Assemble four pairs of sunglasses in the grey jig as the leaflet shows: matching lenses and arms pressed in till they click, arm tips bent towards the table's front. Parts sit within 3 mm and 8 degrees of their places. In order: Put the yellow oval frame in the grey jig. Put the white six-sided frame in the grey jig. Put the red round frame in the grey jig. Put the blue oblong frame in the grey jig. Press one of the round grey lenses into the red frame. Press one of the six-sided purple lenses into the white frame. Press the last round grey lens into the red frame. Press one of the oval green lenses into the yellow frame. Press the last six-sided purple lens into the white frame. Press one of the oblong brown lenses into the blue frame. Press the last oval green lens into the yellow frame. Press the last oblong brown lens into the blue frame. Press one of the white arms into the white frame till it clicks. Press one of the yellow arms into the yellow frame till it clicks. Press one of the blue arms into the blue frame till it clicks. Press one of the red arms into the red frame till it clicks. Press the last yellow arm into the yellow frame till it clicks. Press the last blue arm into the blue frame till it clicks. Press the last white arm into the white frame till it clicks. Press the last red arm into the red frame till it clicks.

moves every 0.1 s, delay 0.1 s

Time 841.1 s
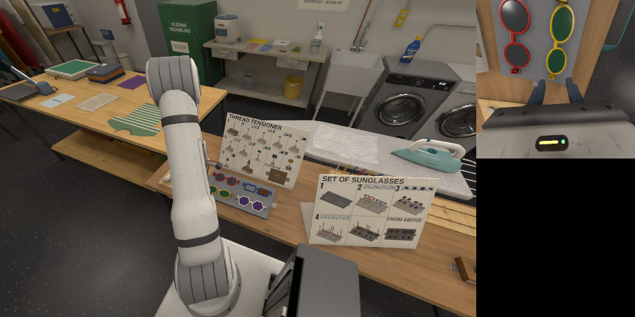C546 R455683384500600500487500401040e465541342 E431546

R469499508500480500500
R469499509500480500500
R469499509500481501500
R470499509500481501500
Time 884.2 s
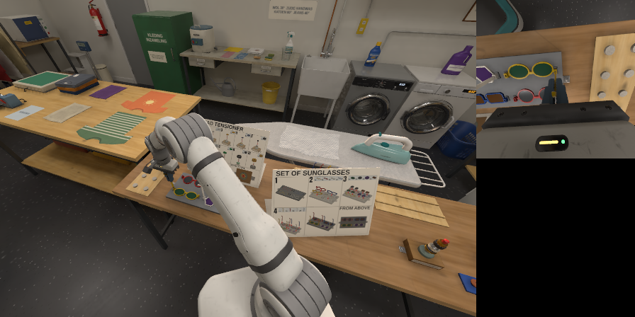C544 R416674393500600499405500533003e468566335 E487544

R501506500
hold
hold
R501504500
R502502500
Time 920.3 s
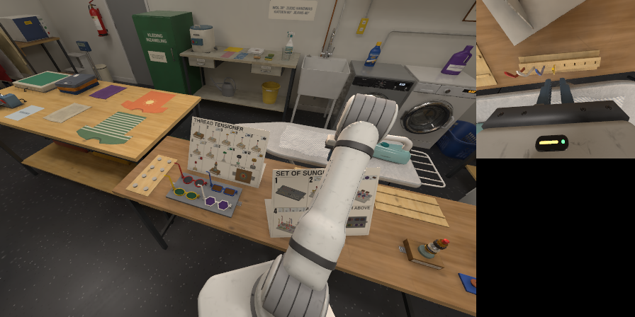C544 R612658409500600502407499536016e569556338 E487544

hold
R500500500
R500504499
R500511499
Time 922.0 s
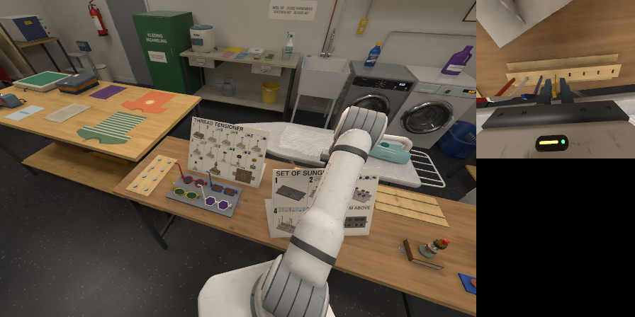C544 R613679409501600502407500536016e572566344 E487544

hold
hold
hold
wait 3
R500492500
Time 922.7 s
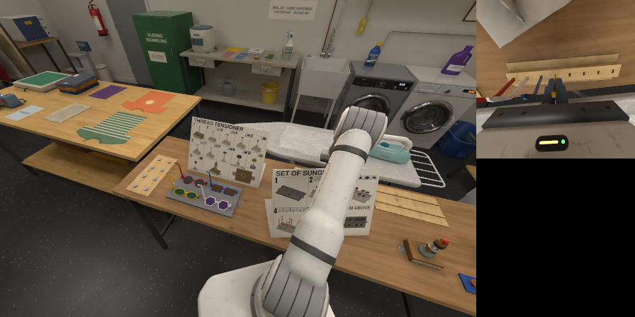C544 R613679409501600502407500536003e572566344 E487544

R500484500
R500478500
R497476499
R482474497
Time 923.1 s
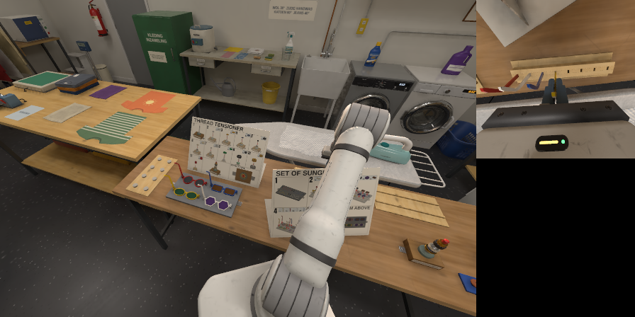C544 R613672409501600502407500536003e571563342 E487544

R465473494
R453474492499500500500
R449478491
R448481491
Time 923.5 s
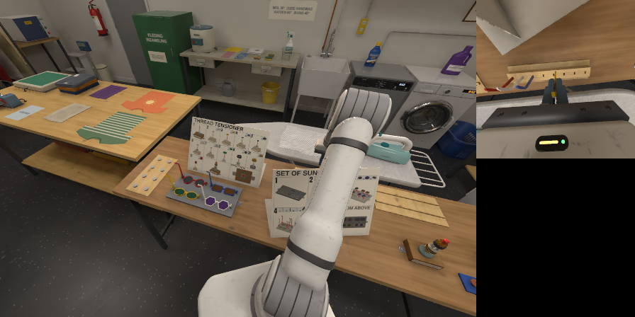C544 R598662407501600502407500537003e563552338 E487544

R447482491
R446483491
R446486490499499501500
R446487490
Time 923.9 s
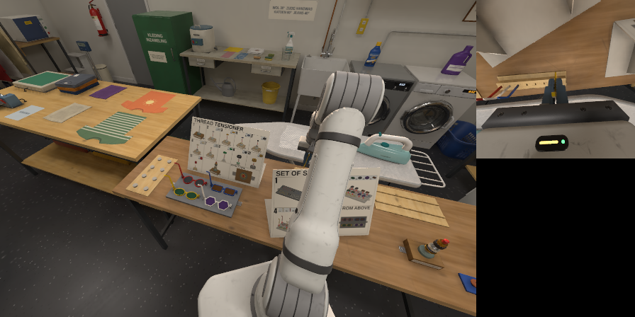C544 R576655403501600502407500536003e551542333 E487544

R446488491
R445489491
R445490491
R445490491
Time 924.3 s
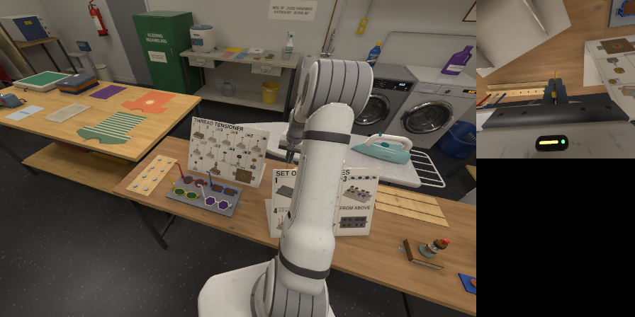C544 R553650399501600501407500536003e539535328 E487544

R446490491
R446490491500499500500
R445490490
R445490490499499501500
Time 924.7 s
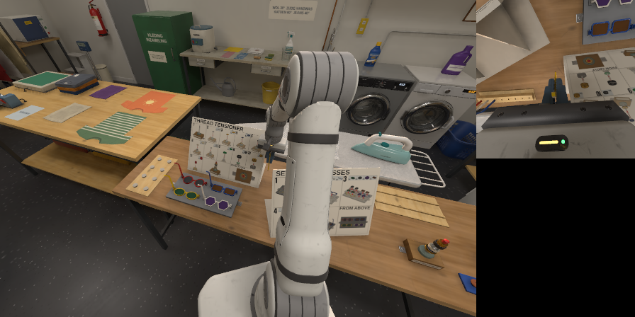C544 R530646396501600502406500535003e529530322 E487544

R446491490
R446491491
R445490491
R445490491
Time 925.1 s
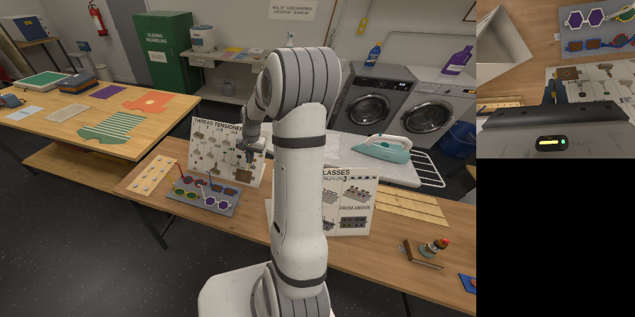C544 R507642392501600501406500535003e520528318 E487544

R445490491
R446490491
R445490491499499500500
R445491491
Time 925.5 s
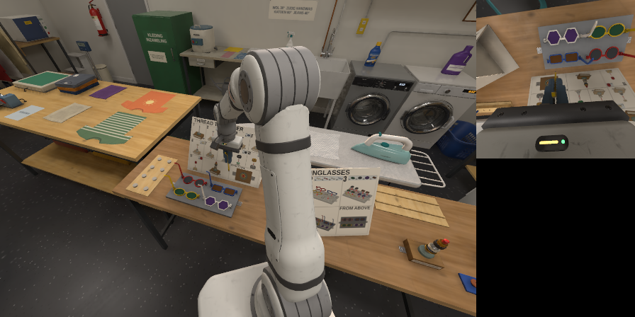C544 R485638388501600501406500535003e511528315 E487544

R445492491
R446494491
R447500491
R454516492500499501500
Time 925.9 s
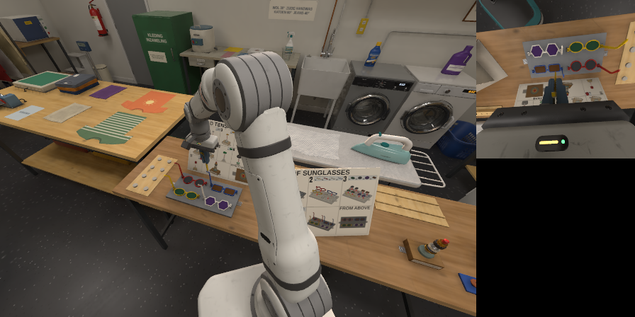C544 R462635384501600500406501534003e502529315 E487544

R464534494
R480547497
R492552499
R499549499
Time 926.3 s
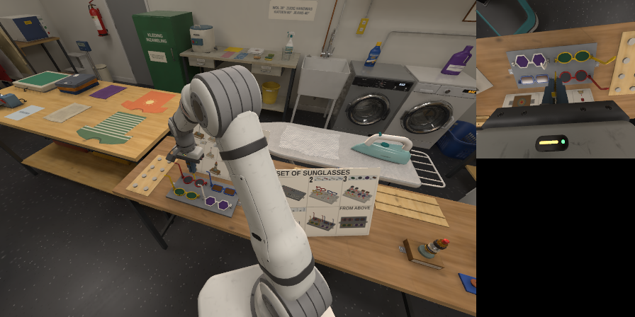C544 R449650382500600500406500533003e492535319 E487544

R501542499
R501532500
R501523500
R500511500
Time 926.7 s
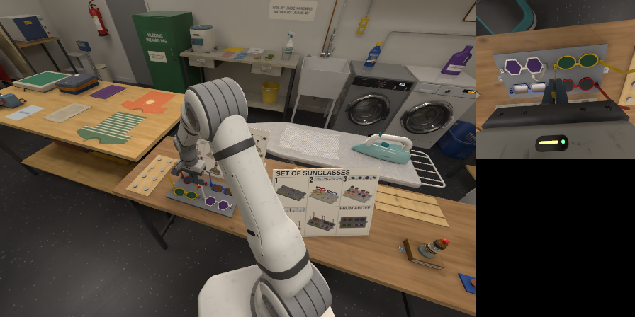C544 R449666382500600500406500533003e487543326 E487544

hold
hold
hold
R500506498
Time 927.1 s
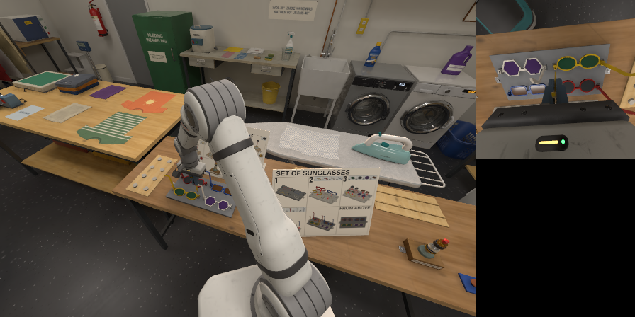C544 R449668382500600500406500533003e486544328 E487544

R499512497499500500500
R499514497
R499511499
R500509499
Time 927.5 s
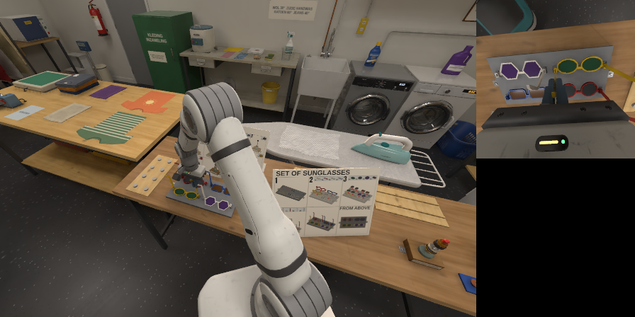C544 R449672381500600499406500533003e485546329 E487544

R500507500
R500507500
R501507500
R501506500
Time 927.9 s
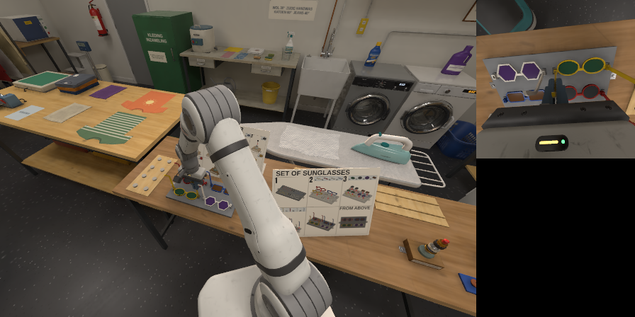C544 R448675381500600499406500533003e484548330 E487544

hold
hold
R500504500
R500507500
R500509500
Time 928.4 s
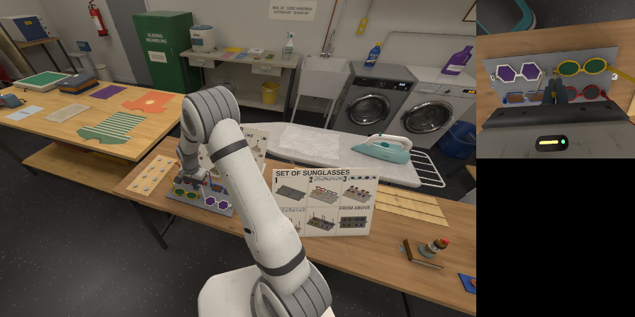C544 R449676381500600499406500533003e484549331 E487544

R500510500
R500510501
hold
hold
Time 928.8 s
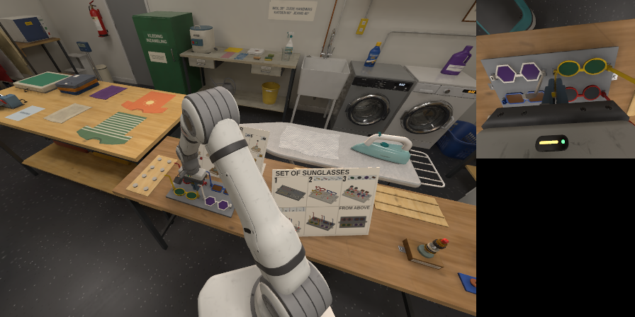C544 R448677382500600499406500533003e483549332 E487544

R500506500
R500502500
R500499500
R500497500
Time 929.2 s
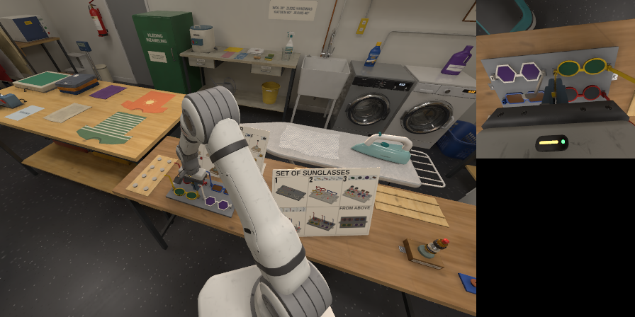C544 R449676381500600499406500533003e484549331 E487544

hold
hold
hold
R500501501
R500503501
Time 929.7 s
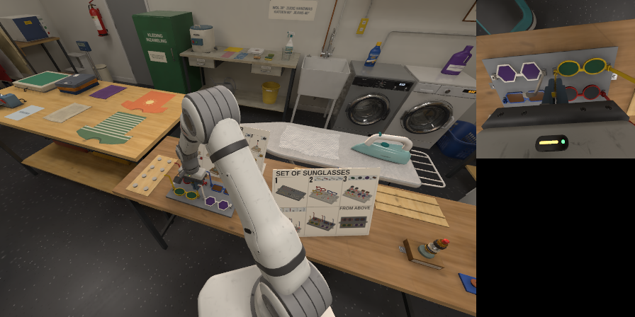C544 R449676381500600499406500533003e484548331 E487544

hold
hold
hold
R500500500501499500513
hold
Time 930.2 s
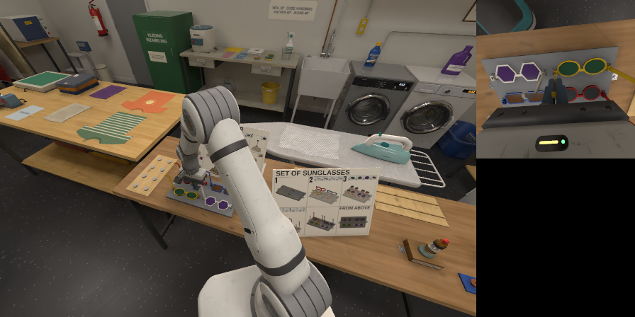C544 R448676381500600499406500533003e484549331 E487544

hold
R500500500500500499500
hold
R500500500
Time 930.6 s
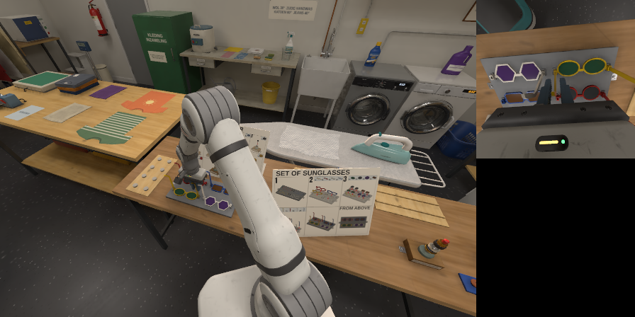C544 R448676381500600499405500532016e484548331 E487544

R500494500
R500483500
R500472500
R500467500
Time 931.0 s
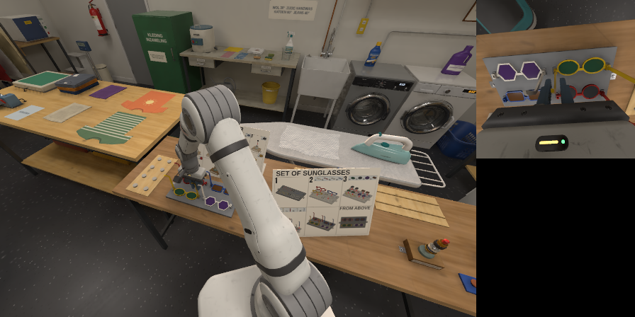C544 R449674381500600499405500532016e485547330 E487544

R500466500
R500465500
R511470501
R530480504
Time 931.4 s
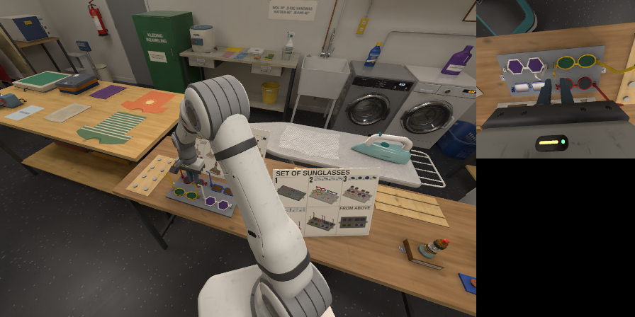C544 R448660381500600500405500532016e488540324 E487544

R547490507500501500500
R554496508
R555499508
R555500508
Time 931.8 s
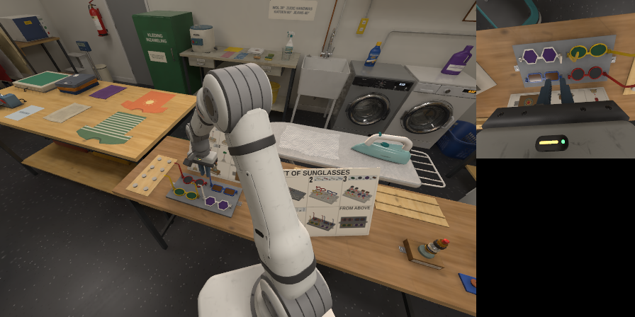C544 R465654384500600500406500533016e498535322 E487544

R555500508
R556501508
R555500508
R555500508501501499500
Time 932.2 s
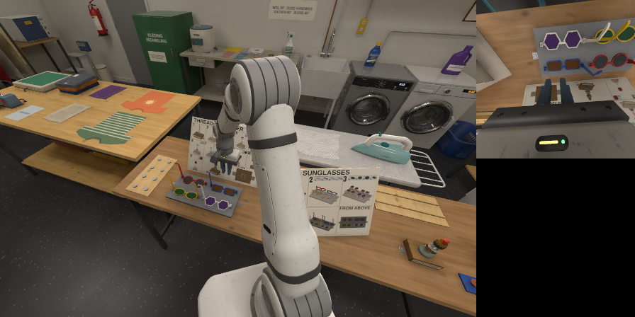C544 R488654387500600500406500533016e509532323 E487544

R555500508
R555501508
R555501508
R555501509500501500500
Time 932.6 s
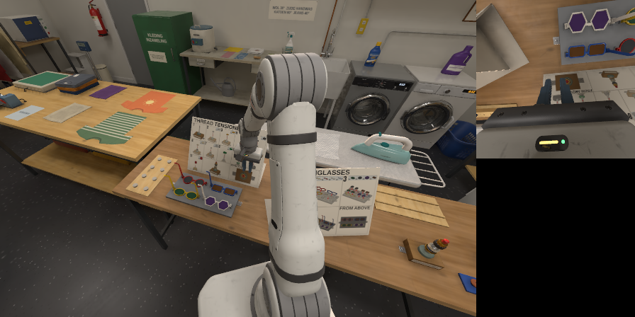C544 R511654390500600500406500534016e519531324 E487544

R555500508
R556500508
R556501508
R555501508501500499500
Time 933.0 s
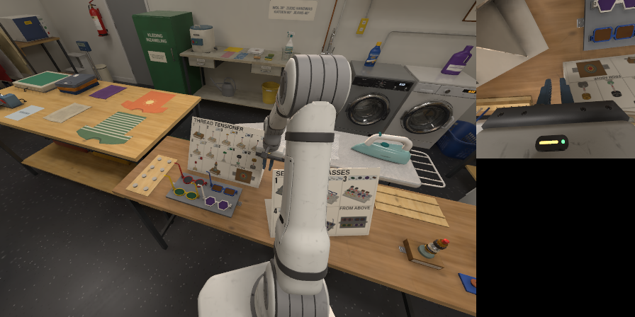C544 R534655394500600500406499535016e530533326 E487544

R555501508
R555500508
R555500509500501499500
R555501508
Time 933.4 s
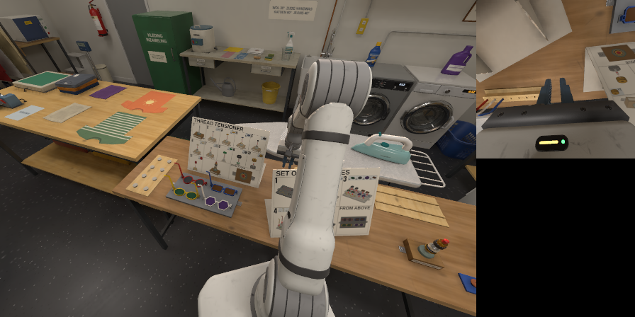C544 R557655397500600501406500534016e541535328 E487544

R555501508
R555501508501501500500
R555500509
R555500508
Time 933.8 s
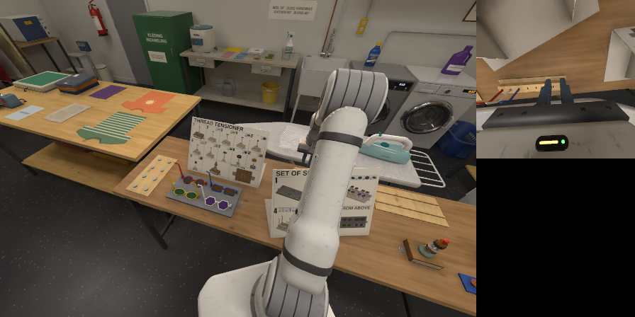C544 R580655400500600501407500536016e552541331 E487544

R555501508
R555503508
R552504508
R546505507501501499500
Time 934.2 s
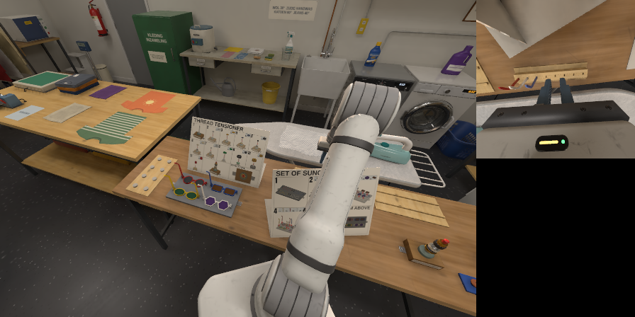C544 R603656404500600502407499536016e563549334 E487544

R536505505
R526504503
R516503502
R507502501
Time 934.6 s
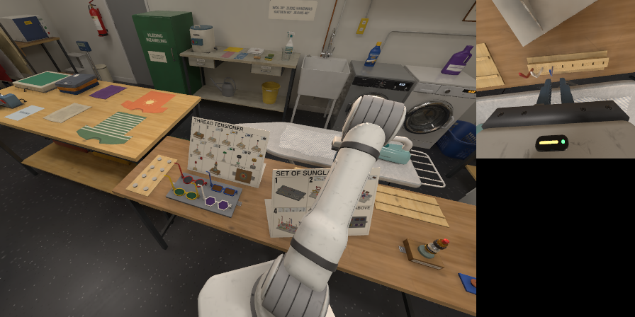C544 R619658406500600502407500537016e572556336 E487544

hold
hold
R499507500
R499516500
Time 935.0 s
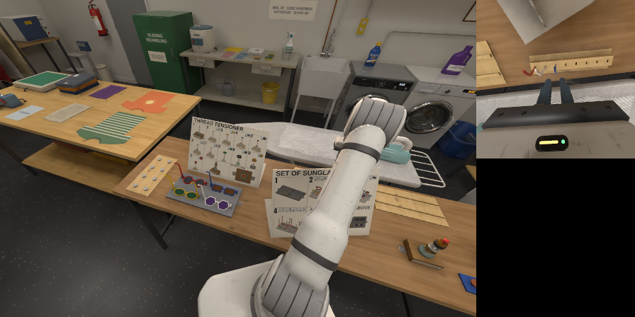C544 R621658406501600502407500537016e573558337 E487544

R499527499
R500532500
R500533500
R500530500
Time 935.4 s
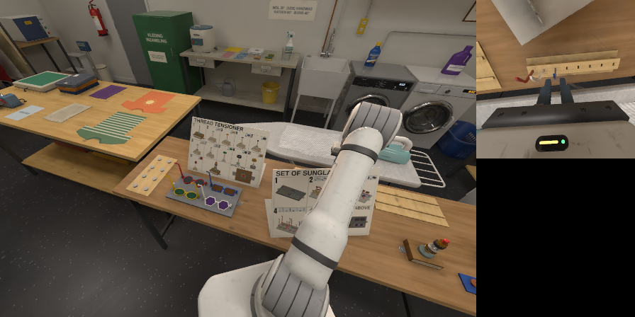C544 R621668406501600502407500537016e575562339 E487544

R500523500
R500516500
R500509500
hold
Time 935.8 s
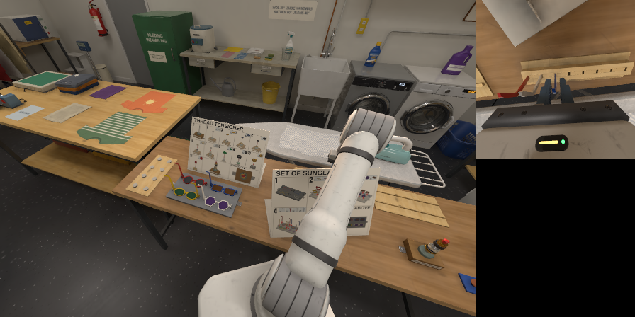C544 R621678406501600502407500537016e576567342 E487544

hold
hold
R500499500500500500484
hold
hold
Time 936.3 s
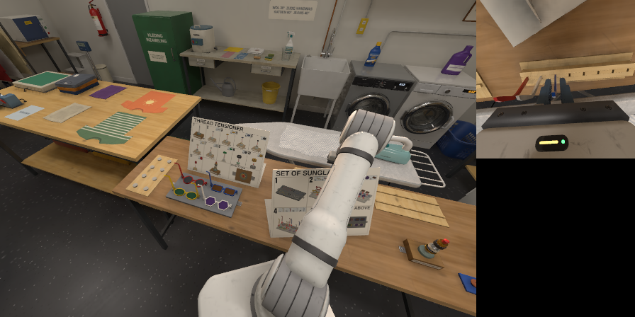C544 R621679406501600502407500537016e576568342 E487544

hold
hold
hold
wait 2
R500493500
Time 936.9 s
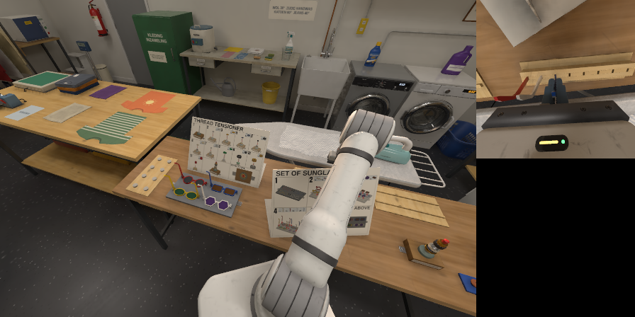C544 R621679406501600502407500537003e576567342 E487544

R500485500
R500478500
R497476500
R480477502
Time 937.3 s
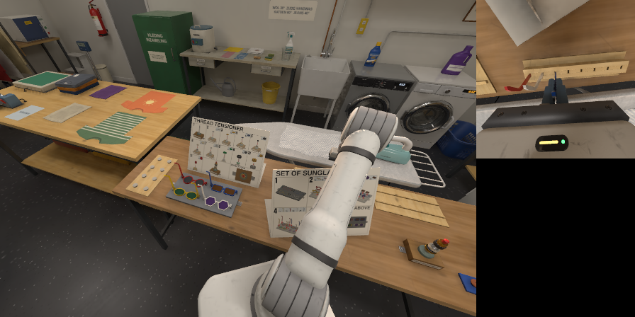C544 R621672406501600502407500537003e576565341 E487544

R460481503499499500500
R447485504
R444489504
R443492503
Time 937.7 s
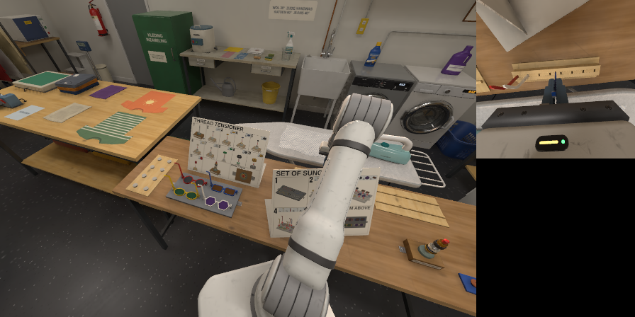C544 R604665407501600502407501536003e567556339 E487544

R442492502
R442492501499499501500
R443492499
R443492497
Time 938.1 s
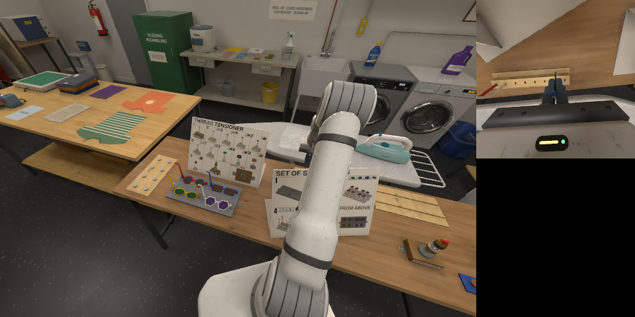C544 R580662408501600501406501535003e554548339 E487544

R443491495
R443491493500499501500
R444492492
R444492490
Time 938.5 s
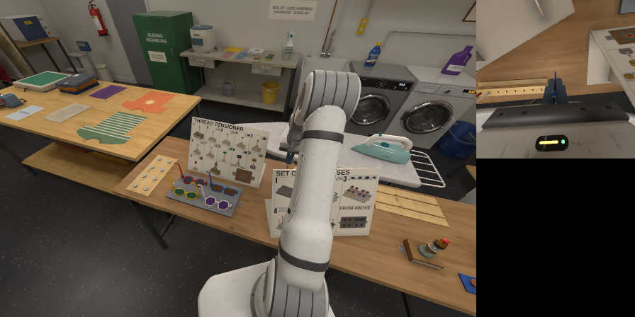C544 R556658406501600501406500535003e542542336 E487544

R444492488499499500500
R444495486
R445500485
R446505483
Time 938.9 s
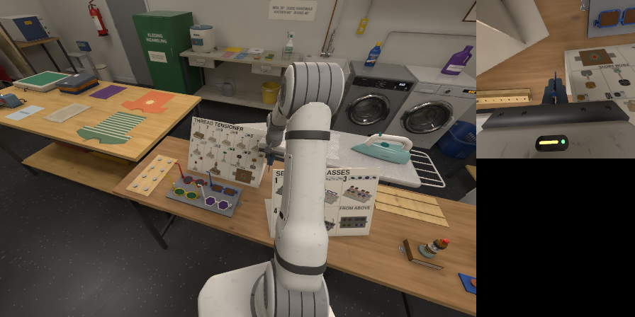C544 R533656401501600501406501534003e530537332 E487544

R446509482499499501500
R447512480
R449514480
R454514482
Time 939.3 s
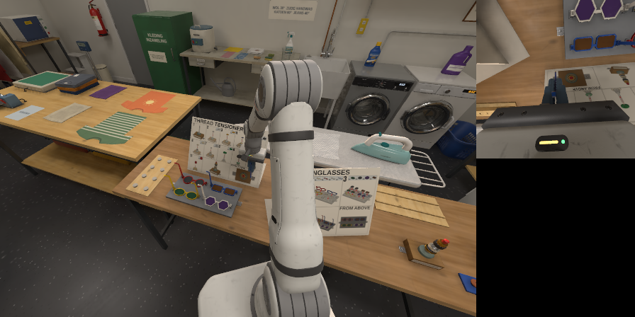C544 R511660394501600500406501533003e520535329 E487544

R462514485
R475515490
R488515495
R496510498
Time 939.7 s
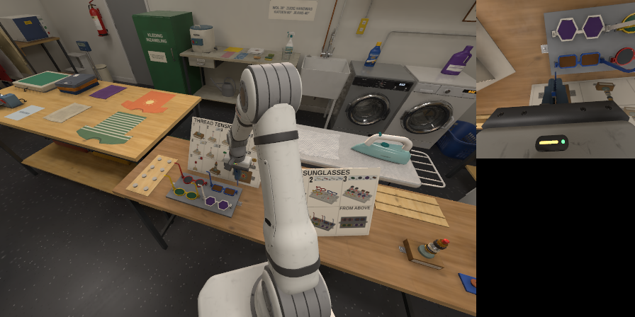C544 R497667388500600500406500533003e512537330 E487544

hold
hold
hold
R500505498
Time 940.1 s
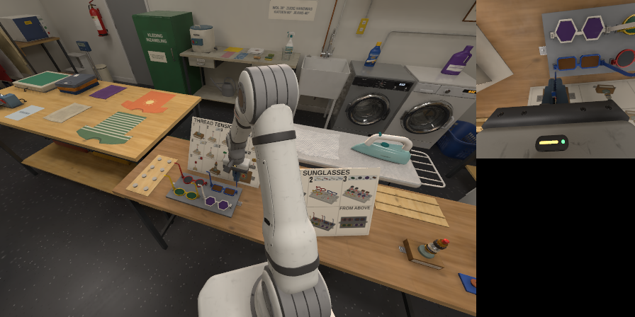C544 R496668388500600500406500533003e511538331 E487544

R499510497
R499512497499499500500
R499511498
R500510499
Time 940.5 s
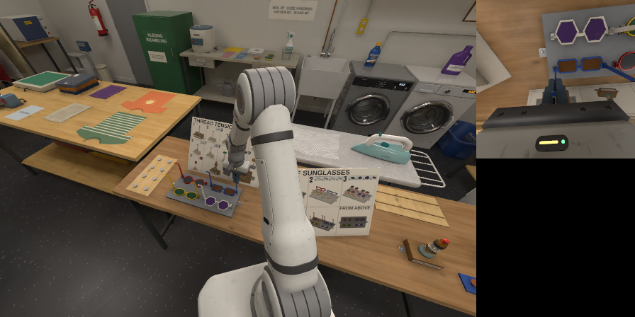C544 R496672387500600499405500532003e510539333 E487544

R500508499
R500507500
R500507500
hold
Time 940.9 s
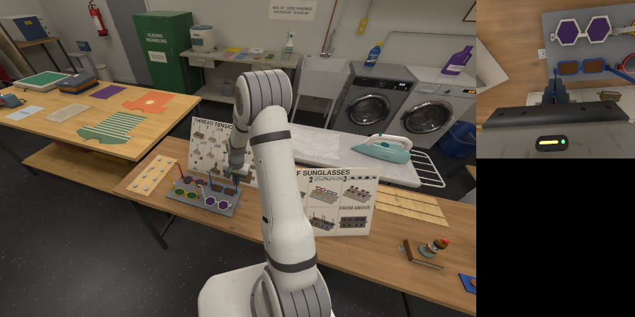C544 R496676387500600499405500532003e509541335 E487544

hold
hold
hold
R500504500
R500507500
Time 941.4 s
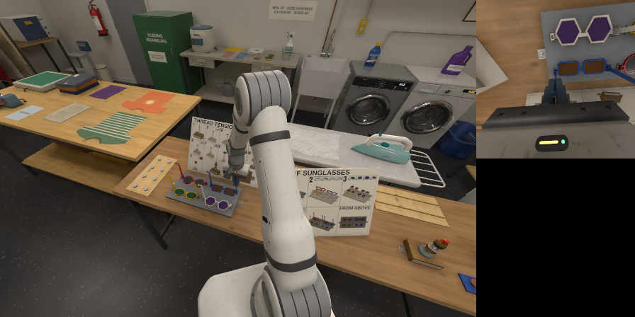C544 R496676387500600499405500532003e509542336 E487544

R500509500
R500510500
hold
hold
R500505500
